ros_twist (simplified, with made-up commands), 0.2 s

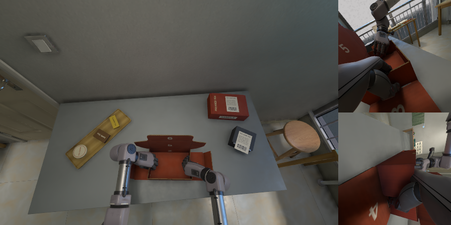R 354 -111 21, 68 8 -73, -13 99 -1, 0, tips 15 41 123, 21 53 126, 5 51 125, -11 49 121, -28 47 109. L 322 109 25, -18 -9 -98, -1 100 -9, 0, tips 18 -45 121, 21 -58 122, 5 -60 123, -13 -70 122, -33 -71 109. Base. Head 0 63. Camera 224 0 905, 45 0 -89, 0 -100 0

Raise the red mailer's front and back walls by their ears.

right_twist: {linear: {x: 0.000, y: 0.000, z: 0.000}, angular: {x: 0.00, y: 0.00, z: 0.00}}
right_gripper: {position: 0.000}
right_thumb: {thumb_x: 0.000, thumb_y: 0.000, thumb_z: 0.000}
right_index: {index_x: 0.000, index_y: 0.000, index_z: 0.000}
right_middle: {middle_x: 0.000, middle_y: 0.000, middle_z: 0.000}
right_ring: {ring_x: 0.000, ring_y: 0.000, ring_z: 0.000}
right_little: {little_x: 0.000, little_y: 0.000, little_z: 0.000}
left_twist: {linear: {x: 0.012, y: 0.014, z: 0.061}, angular: {x: -0.02, y: -0.08, z: -0.04}}
left_gripper: {position: 0.000}
left_thumb: {thumb_x: -0.003, thumb_y: 0.018, thumb_z: 0.008}
left_index: {index_x: 0.000, index_y: -0.011, index_z: 0.002}
left_middle: {middle_x: 0.000, middle_y: -0.013, middle_z: 0.005}
left_ring: {ring_x: 0.000, ring_y: 0.000, ring_z: 0.000}
left_little: {little_x: 0.000, little_y: 0.000, little_z: 0.000}
cmd_vel: {linear: {x: 0.000, y: 0.000}, angular: {z: 0.00}}
head: {pan: 0.00, tilt: 0.00}
